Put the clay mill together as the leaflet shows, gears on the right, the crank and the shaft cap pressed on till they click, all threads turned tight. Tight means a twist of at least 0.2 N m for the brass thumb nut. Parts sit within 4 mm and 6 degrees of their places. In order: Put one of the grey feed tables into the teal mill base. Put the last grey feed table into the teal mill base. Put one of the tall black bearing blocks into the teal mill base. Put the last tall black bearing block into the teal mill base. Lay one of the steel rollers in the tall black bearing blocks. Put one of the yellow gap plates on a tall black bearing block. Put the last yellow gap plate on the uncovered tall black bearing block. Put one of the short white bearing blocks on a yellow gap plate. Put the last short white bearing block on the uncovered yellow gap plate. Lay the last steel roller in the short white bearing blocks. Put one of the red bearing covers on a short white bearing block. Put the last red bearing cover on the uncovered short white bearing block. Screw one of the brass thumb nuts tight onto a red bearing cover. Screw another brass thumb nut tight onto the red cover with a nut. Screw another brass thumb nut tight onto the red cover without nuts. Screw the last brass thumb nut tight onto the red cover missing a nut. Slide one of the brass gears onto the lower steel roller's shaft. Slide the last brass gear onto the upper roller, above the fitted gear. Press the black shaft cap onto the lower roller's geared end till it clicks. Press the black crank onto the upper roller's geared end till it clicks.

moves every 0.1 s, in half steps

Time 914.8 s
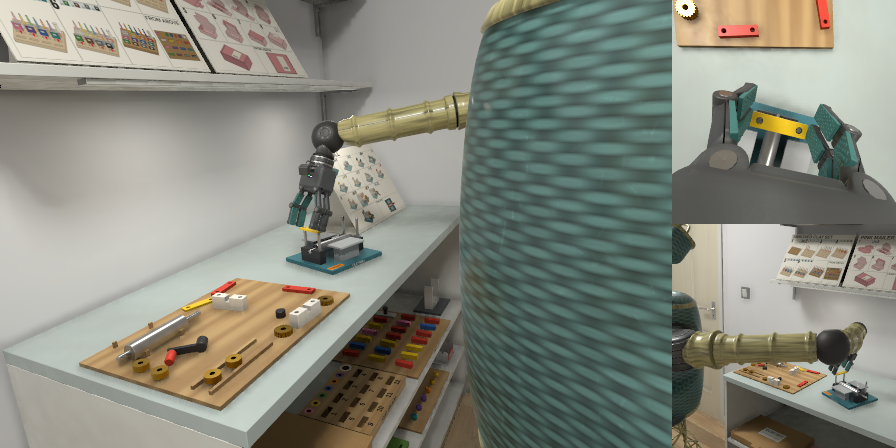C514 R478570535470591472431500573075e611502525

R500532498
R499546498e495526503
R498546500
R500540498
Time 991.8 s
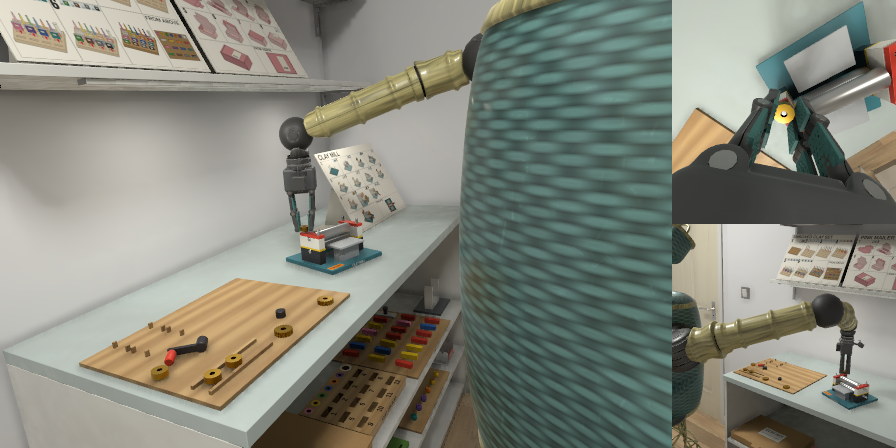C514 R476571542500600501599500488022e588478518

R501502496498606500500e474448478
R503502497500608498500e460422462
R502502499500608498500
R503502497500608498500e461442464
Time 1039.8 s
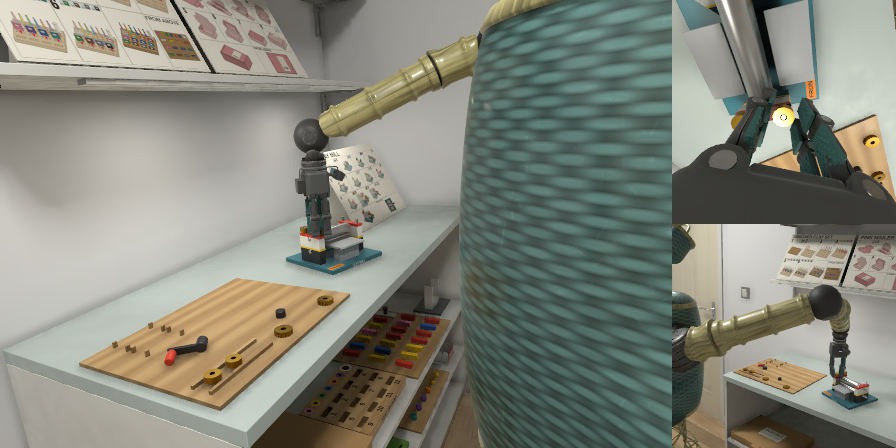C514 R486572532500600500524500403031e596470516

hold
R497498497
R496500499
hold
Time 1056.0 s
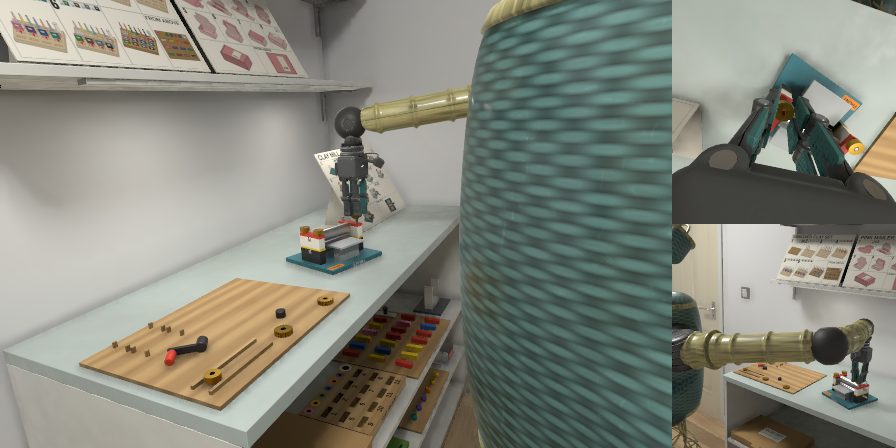C514 R511567557500600500448500414021e625497523

R500518498
R498514500
hold
hold
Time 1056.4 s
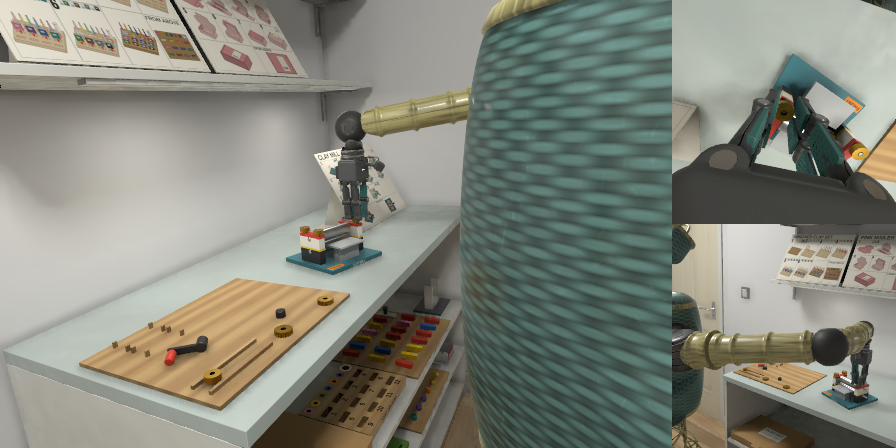C514 R511570557500600500448500414021e625498523

hold
hold
R499502498500524500500e498506501
R499502498500564500500
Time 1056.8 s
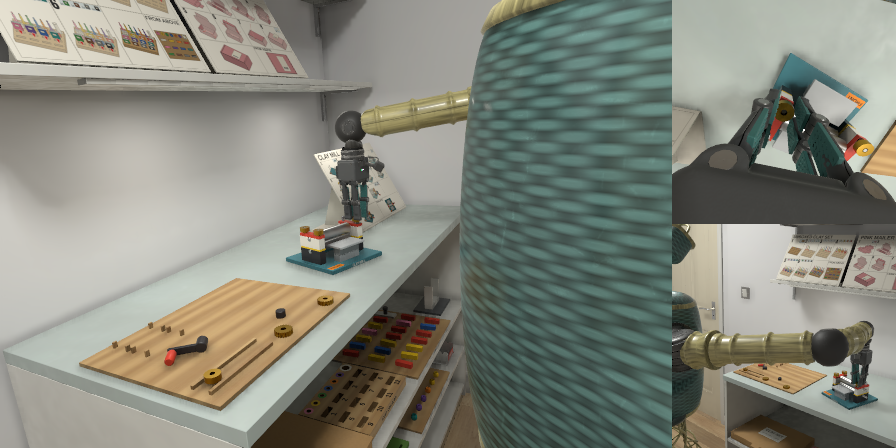C514 R511570557500600500438500422021e625498523

R499502498500592500500e500500500
R499502498500600500500
R499502498500602500500e498494500
R499502498500602500500
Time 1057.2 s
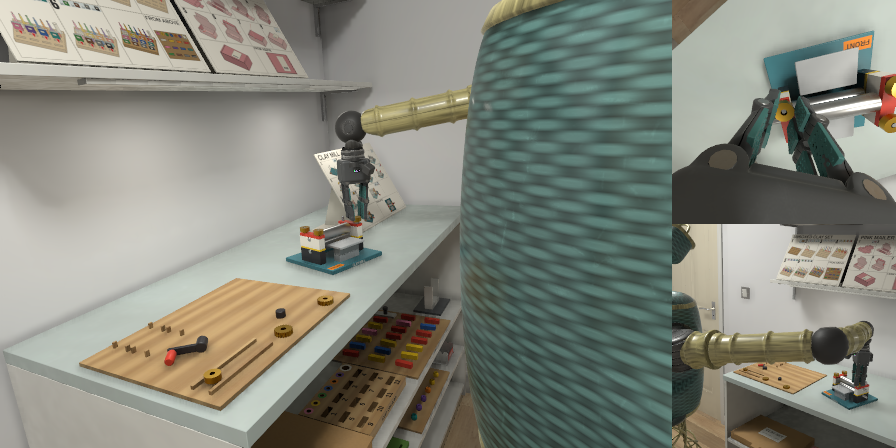C514 R511570557500600500401500485021e625497523

R499500498500602500500e498494500
R499500498498602500500
R499500498498602500500e496492499
R499500498500602500500
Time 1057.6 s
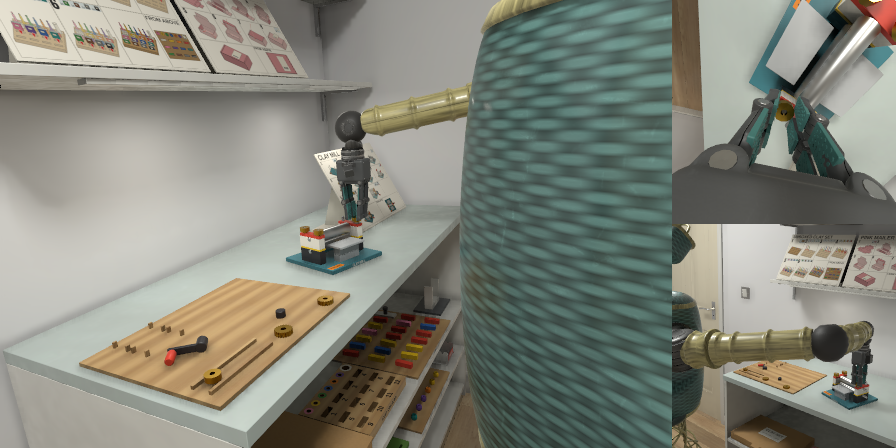C514 R511570557500600500418500557021e625495523

R499500498500602500500e498496500
R499500498500602500500
R499500498500602502500e500490498
R499500498500602500500e496492499
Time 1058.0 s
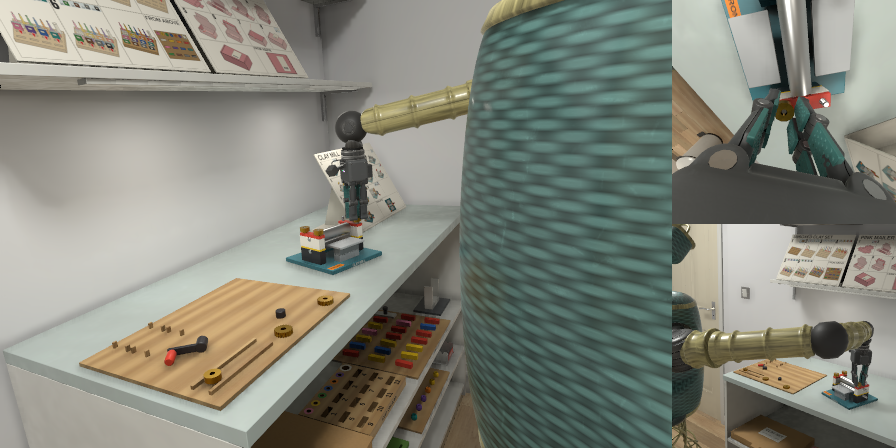C514 R511570557500600500480500598021e624493523

R499500498500602500500
R499500498500602502500e500490498
R499500498500602502500
R499500498500600500500e496494499
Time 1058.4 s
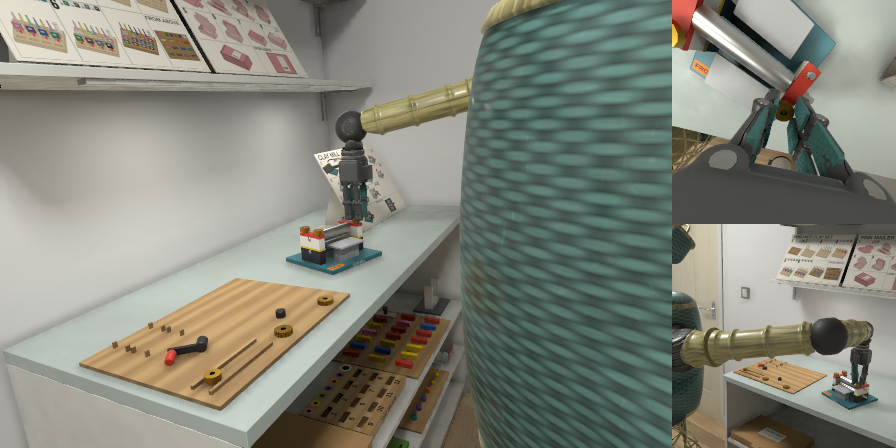C514 R511570557500600501553500585021e624490522

R499500498500600500500
R500500498500602502500e500492498
R500500498500602502500
R499500498500602502500e496492499
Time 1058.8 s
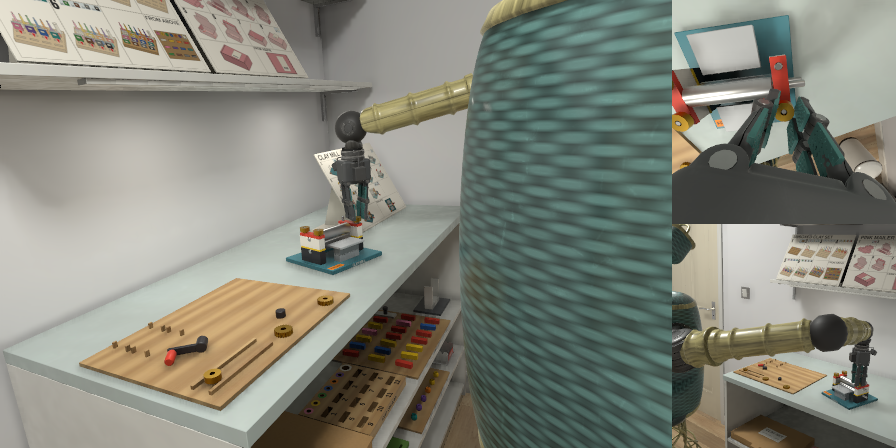C514 R511570557500600501597500525021e623488522

R500500498500602502500
R500500498500600502500e499490498
R500500498500602500500
R500500498500602502500e494490499
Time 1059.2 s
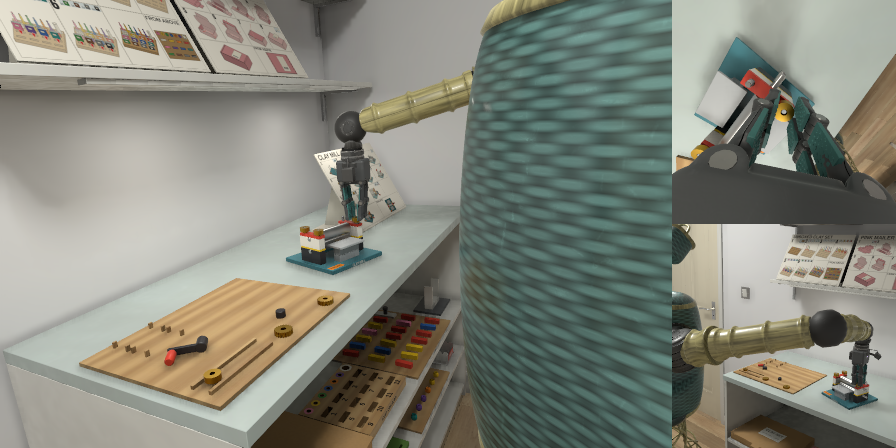C514 R511570557500600501588500452021e622485521

R500500498500604502500
R500500498500606502500e497488497
R500500498500606500500
R500500498500604500510e497488497
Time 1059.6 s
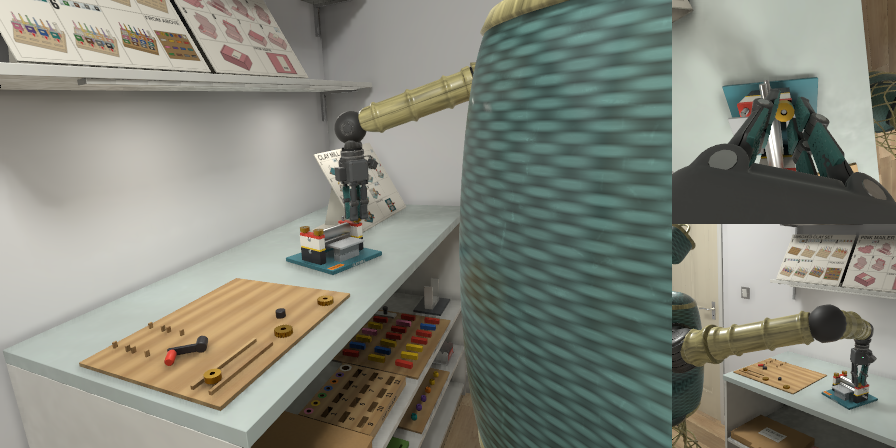C514 R511570557501600500528500404021e621482520

R500500498500572500509
hold
R498498500
R498498500500500500500
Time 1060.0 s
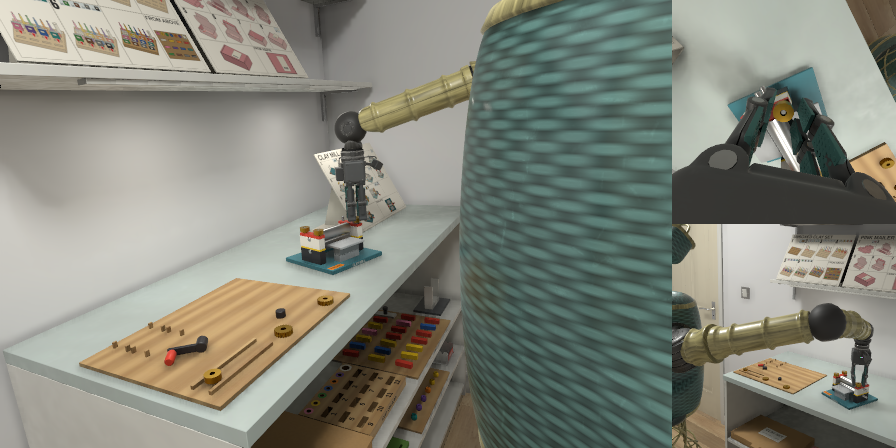C514 R511570557501600500506500400031e620481520

hold
hold
R500498500500456500500
R500500500500412500500e507516504
R499500498500394500500
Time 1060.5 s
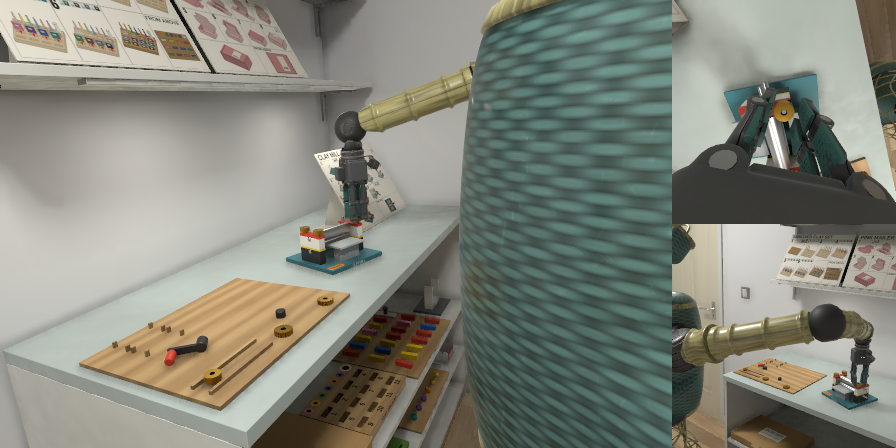C514 R511570557500600500537500407031e621482520

R500502498500396500500e509520504
R498498500500398500500
R498500500500398500500e507518504
R498500500500398500500
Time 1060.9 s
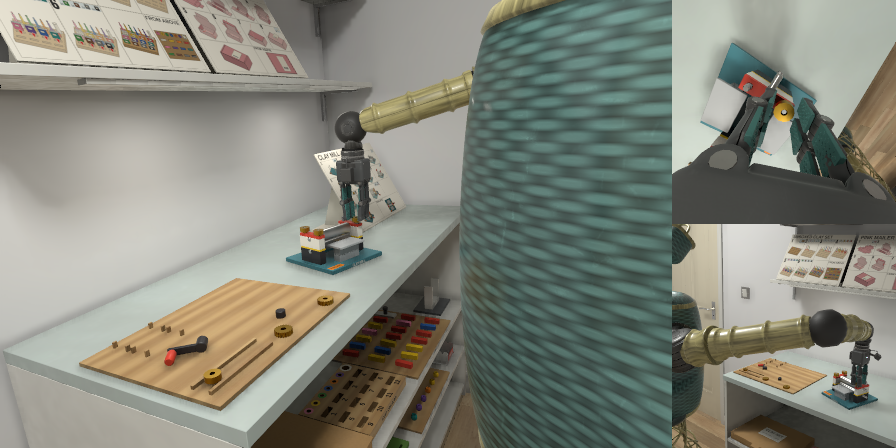C514 R511570557500600500591500459031e622485521

R500502498500400500500e505516503
R500498498500398500500
R500500498500398500500e503514503
R498500500502398500500
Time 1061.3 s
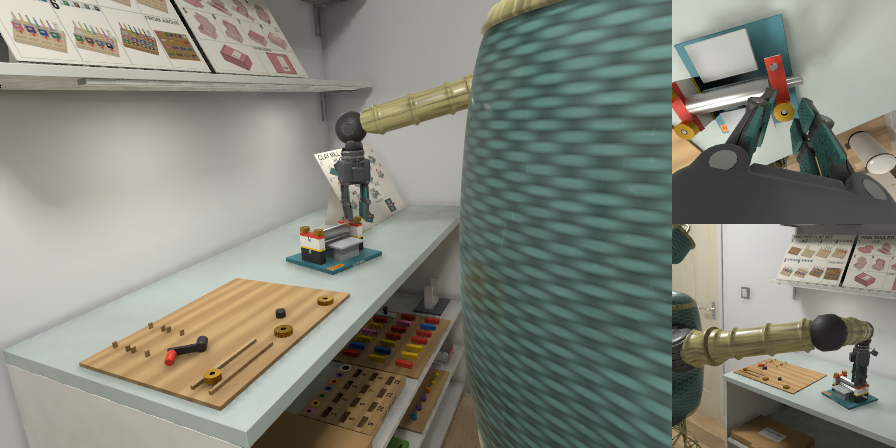C514 R511570557500600500594500534031e623488522

R498500500502398500500e503514503
R498498500500398500500
R500500498500400498500e503516503
R499500498500398500500
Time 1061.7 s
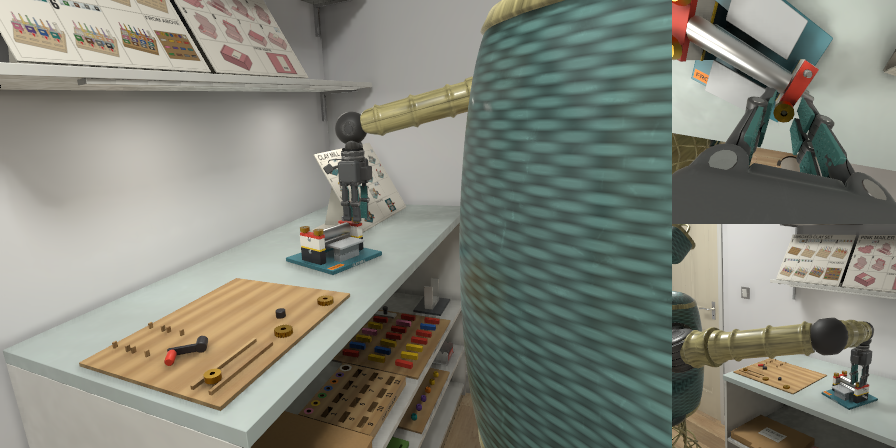C514 R511570557500600500545500589031e624491522

R500500498500398500500e501512502
R500500500500398500500
R499500498502400500500e501512502
R499500498502398500500
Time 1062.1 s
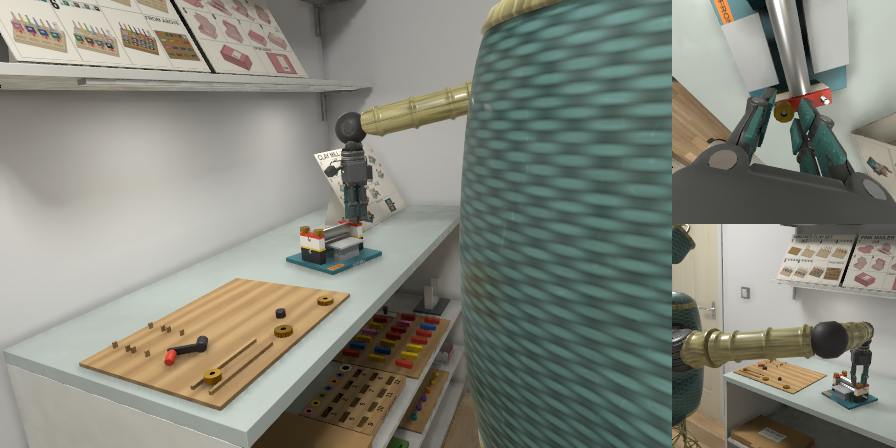C514 R511570557500600500471500596031e624493523

R500500500500398500500e501512502
R500498500500398500500
R500500500500398500500e500510502
R500500498500398500500
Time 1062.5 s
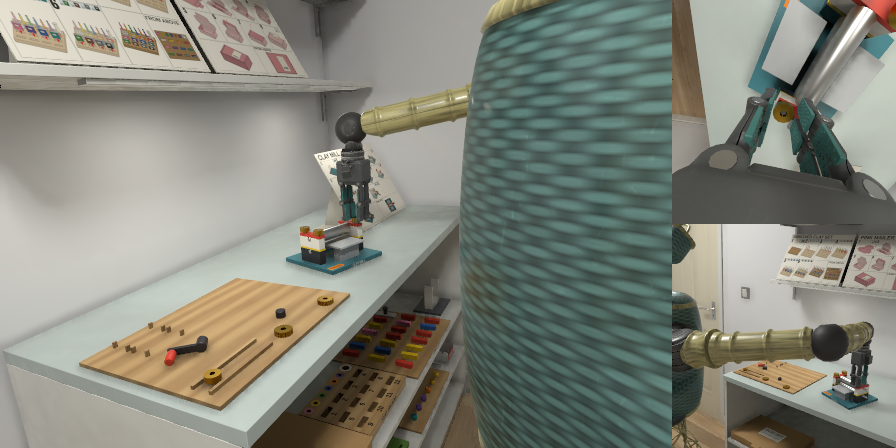C514 R511570557500600499413500549030e624495523

R500500498500398500500e500512502
R498500500502402500482
R498500500502432500500
R499498498500472500500
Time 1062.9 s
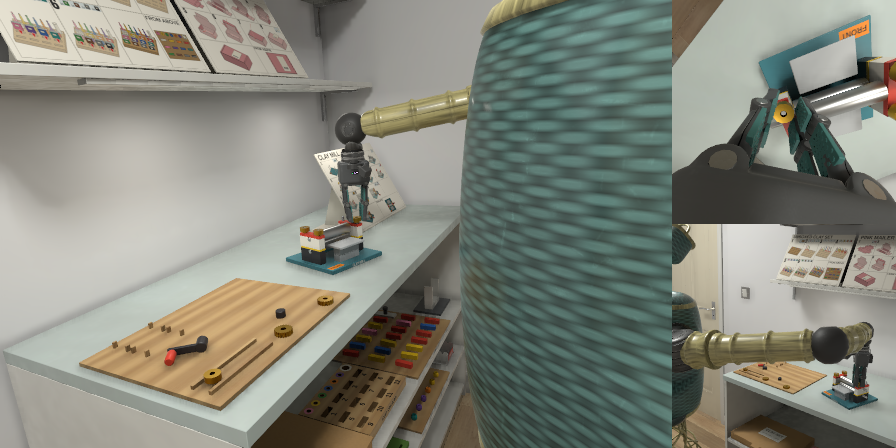C514 R511571557500600500401500485022e625496523

R499498498e498504501
R499498498500502500500e502504500
R499498498500534500500e500500500
R499498498500576500500
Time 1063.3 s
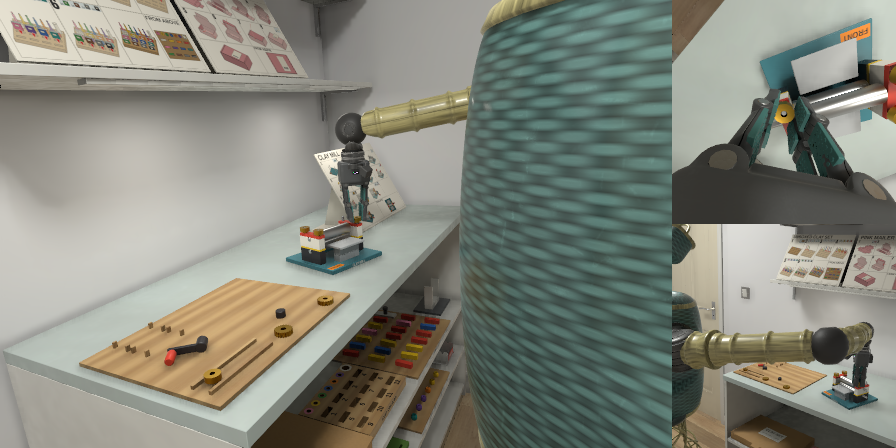C514 R511571557500600499400500492021e625497523

R499498498500598500500e498494500
R499498498500602500500
R499498498500602500500e498494500
R499498498500602500500
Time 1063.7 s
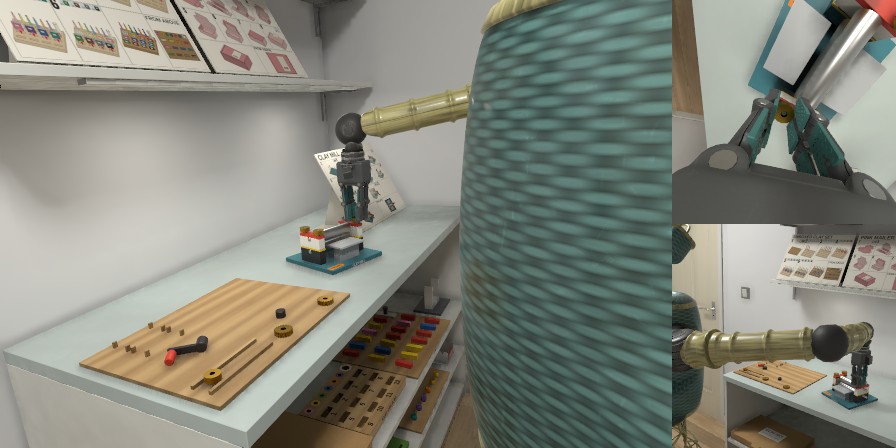C514 R511571557500600500421500562021e625495523

R499498498500602500500e496492499
R499498498500602500500
R499498498500602500500e500492498
R499498498500602500500
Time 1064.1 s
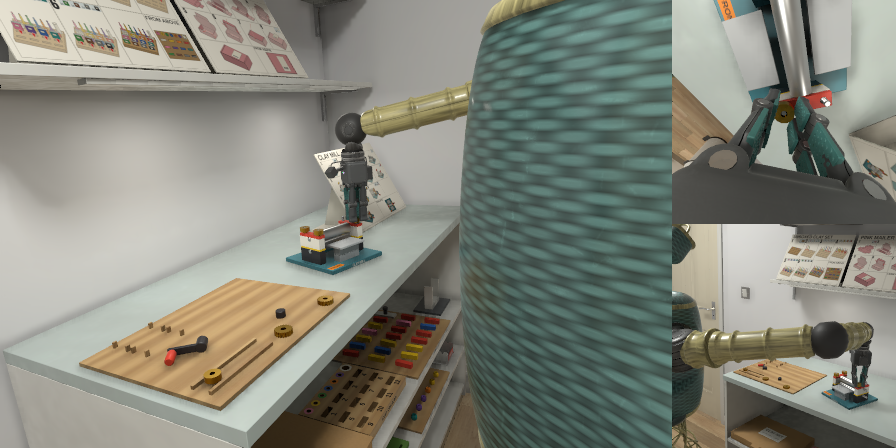C514 R511571557500600500486500599021e624493523

R499498498500602502500e500490498
R499498498500602502500e502494499
R499498498500602500500
R499498498500602500500e494490499
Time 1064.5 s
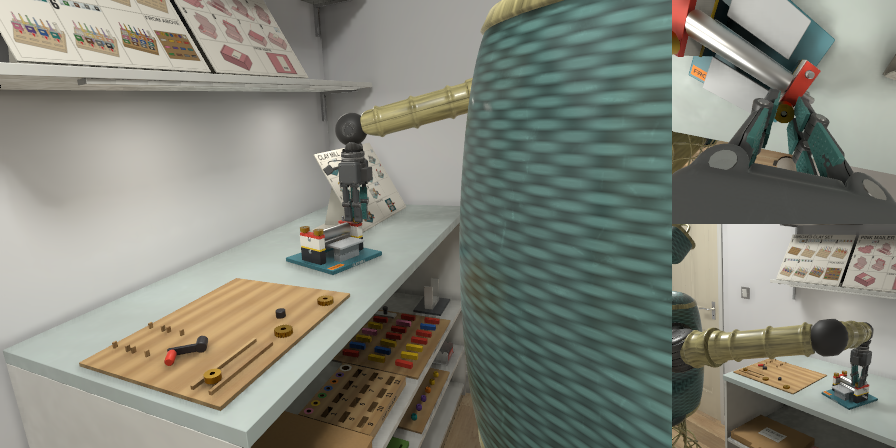C514 R511571557500600500558500581021e624490522

R499498498500602500500
R500496498500604502500e499488498
R499496498500602502500e496492499
R499496498500602500500
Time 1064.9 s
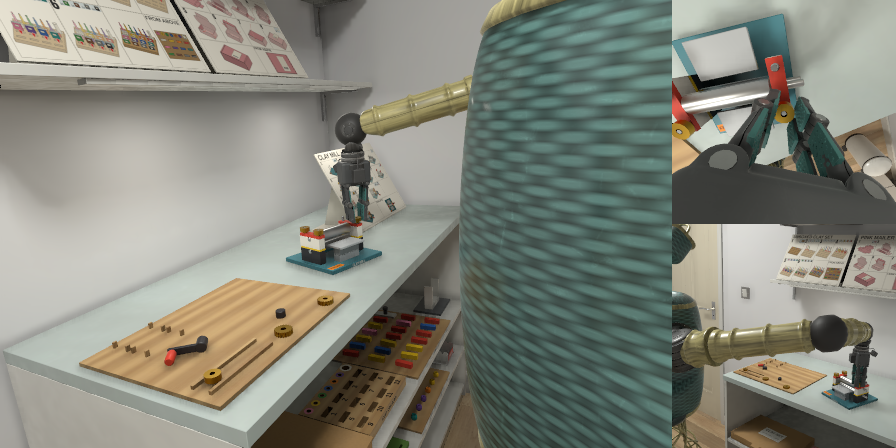C514 R511571557500600501598500519021e623488522

R499496498500602502500e497486497
R500496498500602502500e500492498
R499496498500602502500
R499496498500602502500e497486497
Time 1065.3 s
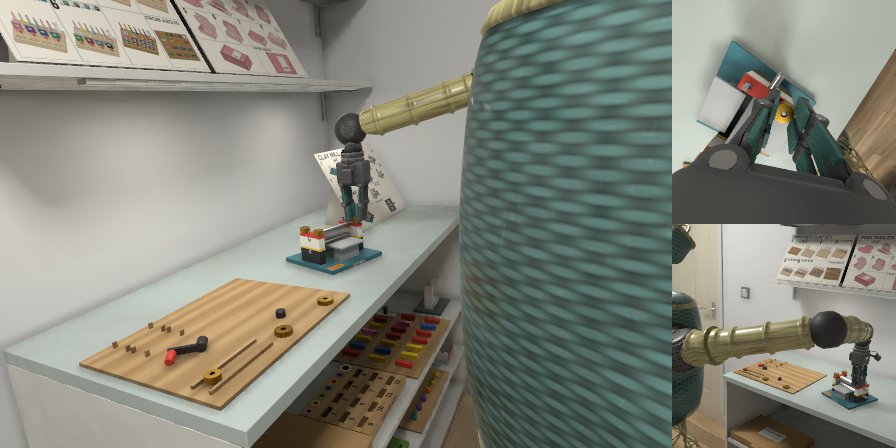C514 R511571557500600500584500446021e622485521

R499496498500602500500
R500496498500602500500e497488497
R499496498500602500500
R500496498500580500510e497488497
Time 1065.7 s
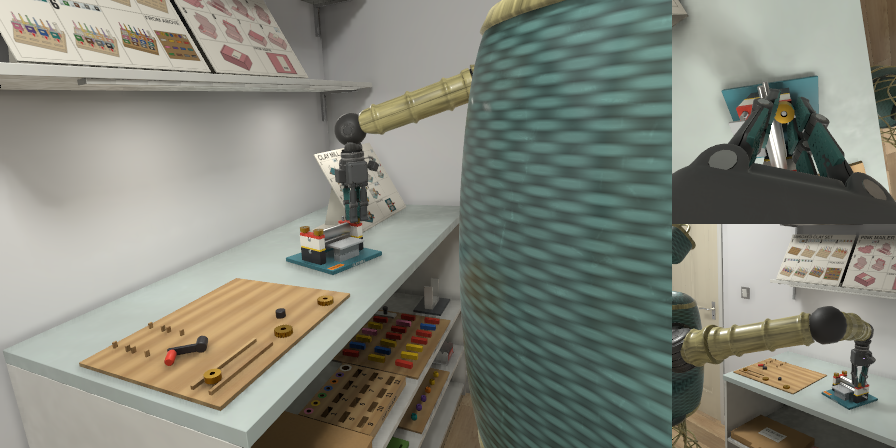C514 R511571557501600500523500403021e621482520

R499496498500538500509
hold
R500500500
R502500500500500500500
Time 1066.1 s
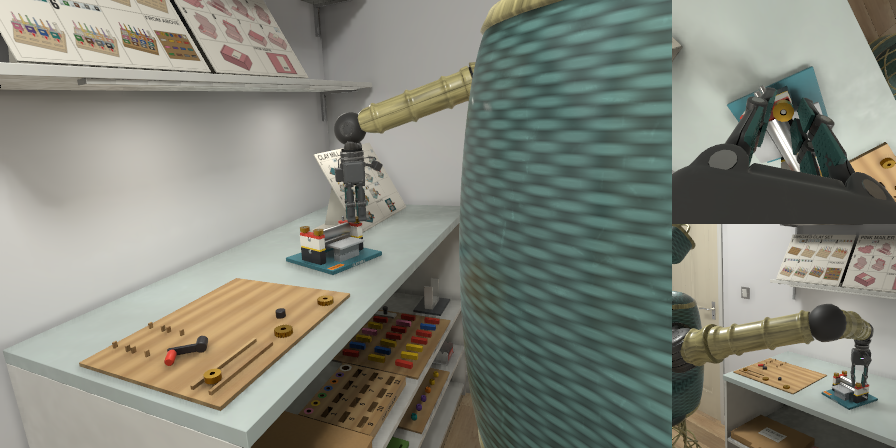C514 R511571557501600500506500400031e620481520

R502500500
hold
hold
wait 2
R500498498500458500500
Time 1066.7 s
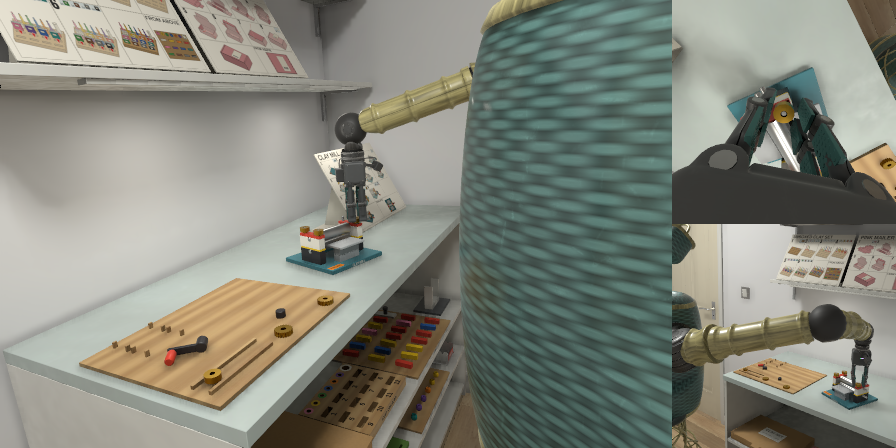C514 R511571557501600500506500400031e621481520

R499498498500414500500e505514503
R497500497500398500500
R498502500500398500500e507518504
R498498500500398500500
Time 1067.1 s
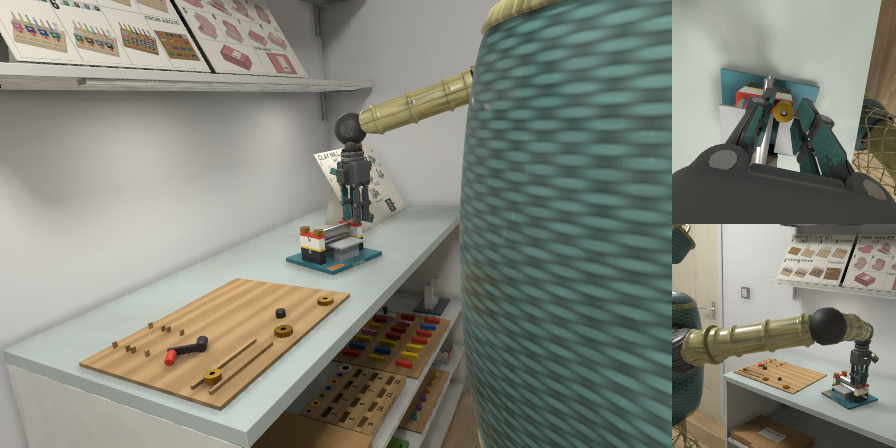C514 R511571557500600500568500427031e622484521

R500498498500398500500e507518504
R498498500502398500500
R500500500500398500500e505516503
R500500498500398500500
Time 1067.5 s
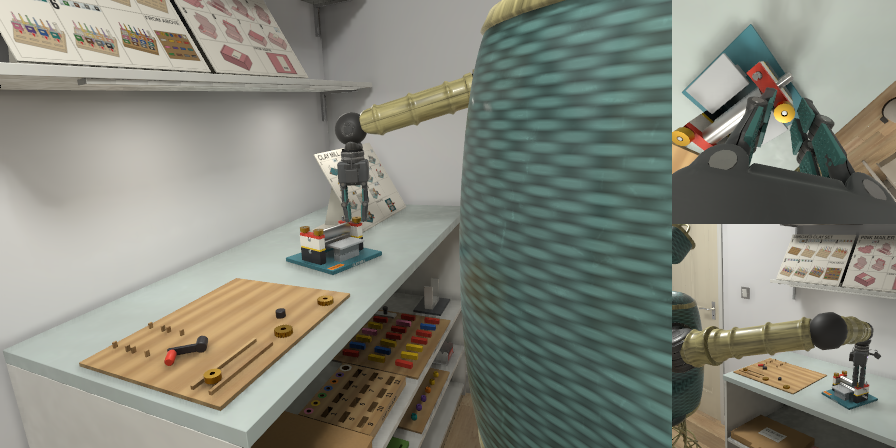C514 R511571557500600500600500494031e623487522

R500500498500398500500e505516503
R498498500500398500500
R498498500500398500500e501512502
R499500498502398500500
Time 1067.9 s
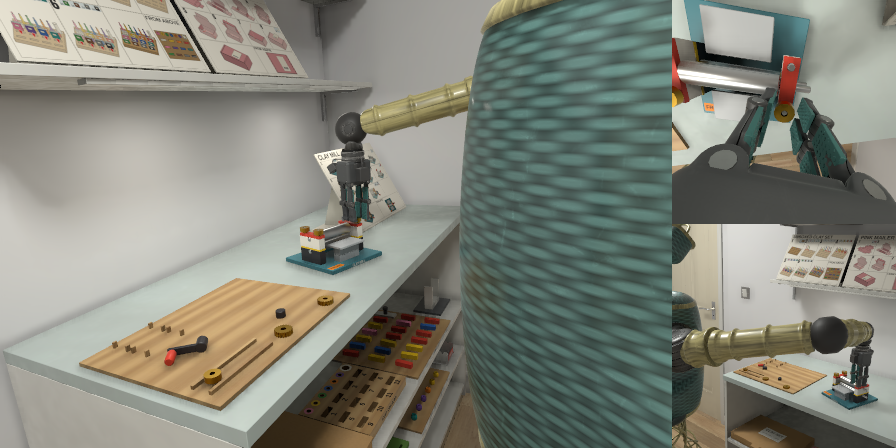C514 R511571557500600500576501565031e623490522

R500500498502400500500e503514503
R500498498500398500500
R500500500500398498500e501514502
R498500500500398500500
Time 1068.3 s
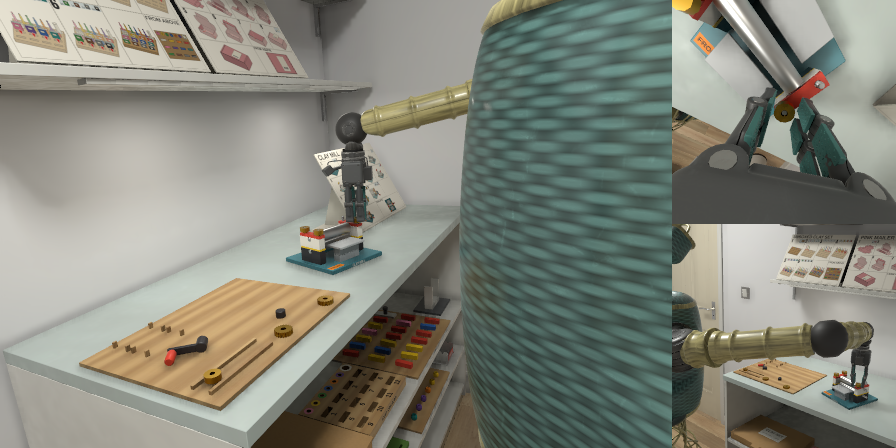C514 R511571557500600500511500599031e624492523

R499500498500398500500e501512502
R500498500502400500500
R500498500502400500500e504510501
R499498498500398500500
